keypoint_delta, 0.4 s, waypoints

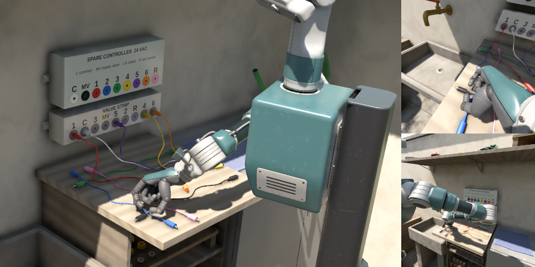R -65 846 1494, -27 88 -39, -82 0 57, 10, tips 18 29 106, 18 65 108, 6 43 74, -10 40 66, -21 39 60. Base. Camera 864, 3 38 92, 100 -9 0

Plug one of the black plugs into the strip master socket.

R491517491497501505504501501t500501500i500500500m500500500r499500500l500500500 B500500500
